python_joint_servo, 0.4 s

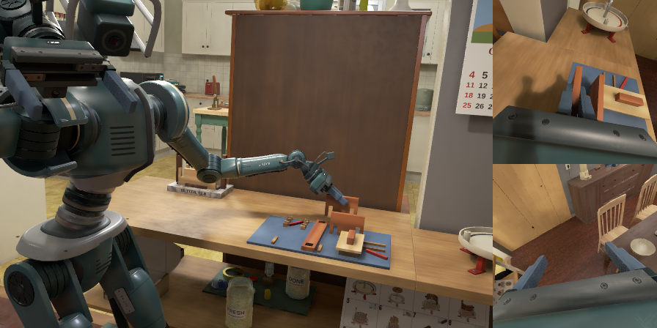R joints 72 107 -20 141 -97 88 61, 325 -408 1271, 80 -34 -50, -40 -91 -2, 110. L joints 10 46 12 82 -127 50 -13, 557 552 909, 80 6 -60, 7 -100 0, 11. Torso joints 414. Base. Camera 686 -831 1324, -32 92 -22, 94 34 5
right.servo_j([1.253, 1.876, -0.347, 2.464, -1.699, 1.535, 1.060])
right.gripper.move(0.110)
left.servo_j([0.179, 0.798, 0.206, 1.431, -2.224, 0.879, -0.227])
left.gripper.move(0.011)
torso.move(0.414)
base.move(0.000, 0.000, 0.000)

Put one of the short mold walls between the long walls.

right.servo_j([1.252, 1.874, -0.343, 2.463, -1.698, 1.538, 1.059])
left.servo_j([-0.153, 0.793, 0.526, 1.759, -2.349, 0.996, 0.028])
left.gripper.move(0.000)
